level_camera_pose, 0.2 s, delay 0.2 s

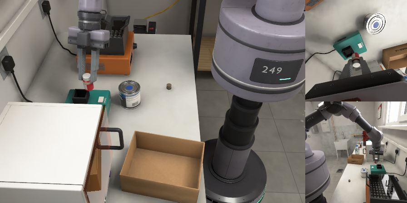R -198 569 706, -11 91 -41, 97 0 -26, 27. Camera 725, 0 69 72, 100 0 0
R450642427489591459597500474027

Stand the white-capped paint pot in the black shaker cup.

R447643427488591459596500473000
